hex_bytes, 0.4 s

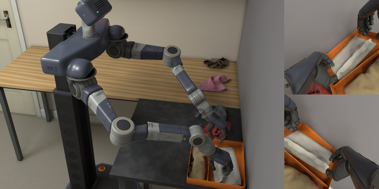R 327 1047 1027, 3 100 5, 100 -2 -7, 28, tips 15 25 124, 21 68 125, 4 68 125, -13 68 122, -27 71 109. L 354 1045 1227, 1 100 -6, -94 3 34, 28, tips 15 -25 124, 21 -68 126, 4 -68 125, -13 -68 122, -27 -71 109. Base. Camera 1129, -1 54 84, 100 1 0

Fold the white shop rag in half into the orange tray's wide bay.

82D7D78138A28288094227FE6C37FF8019438017FF90F80880C91C8028069417DE82A84481E74B82A7F64027FF94F7FC8006BE7FB8006F280E7FF6E48027FF6C97E9800800800
